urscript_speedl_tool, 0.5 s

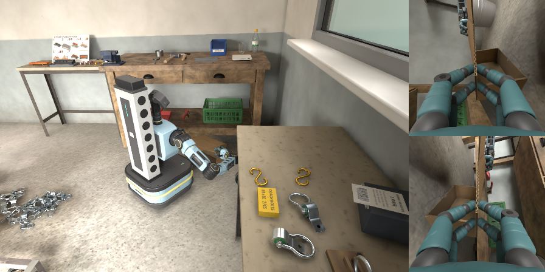R 66 1060 1643, -56 16 81, 3 -98 22, 0, tips 18 -6 130, 19 7 131, -19 7 131, -19 -7 130. L -224 1058 1912, 85 18 -49, -22 98 -2, 0, tips 19 5 130, 19 -9 130, -19 -7 131, -19 6 130. Base. Camera 1327, -2 49 87, 100 4 0

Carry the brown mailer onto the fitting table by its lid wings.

speedl(in_tool([-0.002, 0.053, -0.033, 0.01, 0.03, 0.29]), a=5) # right
rq_move(255) # right
set_thumb([0.000, 0.000, 0.000]) # right
set_index([0.000, 0.000, 0.000]) # right
set_middle([0.000, 0.000, 0.000]) # right
set_ring([0.000, 0.000, 0.000]) # right
speedl(in_tool([0.009, -0.059, 0.014, -0.01, 0.03, -0.29]), a=5) # left
rq_move(255) # left
set_thumb([0.000, 0.000, 0.000]) # left
set_index([0.000, 0.000, 0.000]) # left
set_middle([0.000, 0.000, 0.000]) # left
set_ring([0.000, 0.000, 0.000]) # left
set_base([0.000, 0.000, 0.000])
